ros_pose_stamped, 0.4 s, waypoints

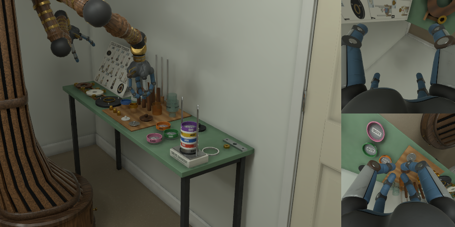R 508 -361 211, 8 7 -99, 3 100 8, 27, tips 0 -23 179, 23 0 179, 0 23 179, -23 0 179. L 396 581 246, 39 42 -82, -23 -82 -53, 195, tips 0 110 179, 110 0 179, 0 -110 179, -110 0 179. Base. Camera -201 -2330 951, 37 85 -37, 92 -40 0
right_pose: {position: {x: 0.5077, y: -0.3612, z: 0.2111}, orientation: {x: 0.016, y: 0.998, z: 0.038, w: 0.042}}
right_gripper: {position: 0.0266}
right_thumb: {thumb_x: 0.0000, thumb_y: -0.0230, thumb_z: 0.1788}
right_index: {index_x: 0.0233, index_y: 0.0000, index_z: 0.1788}
right_middle: {middle_x: 0.0000, middle_y: 0.0232, middle_z: 0.1788}
right_ring: {ring_x: -0.0230, ring_y: 0.0001, ring_z: 0.1790}
left_pose: {position: {x: 0.3956, y: 0.5812, z: 0.2458}, orientation: {x: -0.939, y: 0.166, z: -0.161, w: 0.253}}
left_gripper: {position: 0.1954}
left_thumb: {thumb_x: 0.0000, thumb_y: 0.1097, thumb_z: 0.1788}
left_index: {index_x: 0.1098, index_y: 0.0000, index_z: 0.1788}
left_middle: {middle_x: 0.0000, middle_y: -0.1098, middle_z: 0.1788}
left_ring: {ring_x: -0.1098, ring_y: 0.0000, ring_z: 0.1788}
base: {forward: 0.0000, left: 0.0000, turn_left: 0.000}

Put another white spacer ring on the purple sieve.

right_pose: {position: {x: 0.5453, y: -0.2184, z: 0.2066}, orientation: {x: -0.101, y: 0.994, z: 0.025, w: 0.019}}
right_gripper: {position: 0.0268}
right_index: {index_x: 0.0234, index_y: 0.0000, index_z: 0.1788}
right_middle: {middle_x: 0.0000, middle_y: 0.0237, middle_z: 0.1789}
right_ring: {ring_x: -0.0231, ring_y: 0.0001, ring_z: 0.1790}
left_pose: {position: {x: 0.3954, y: 0.5809, z: 0.2460}, orientation: {x: -0.939, y: 0.166, z: -0.162, w: 0.253}}
